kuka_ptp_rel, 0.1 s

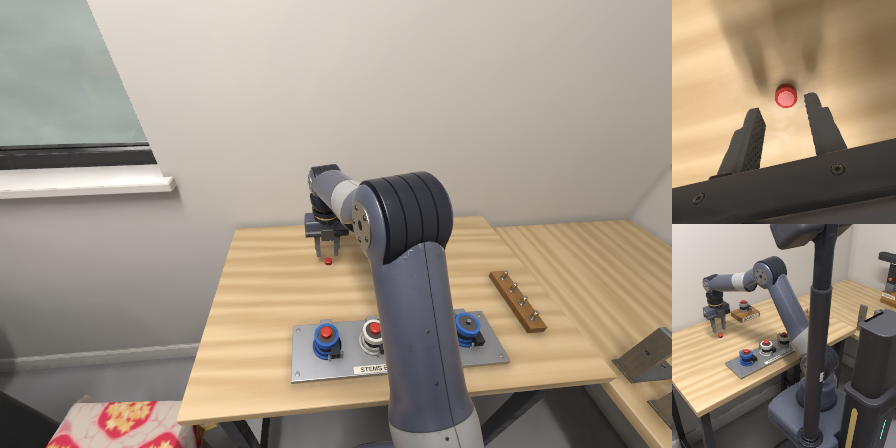R joints -13 42 64 0 74 13, 584 121 47, 0 0 -100, 0 -100 0, 38. Torso joints 366. Base. Camera 27 146 584, 78 -7 -62, -9 -100 0

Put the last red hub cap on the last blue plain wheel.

PTP_REL {A1 0.06, A2 0.19, A3 0.38, A4 0.00, A5 -0.56, A6 -0.06}
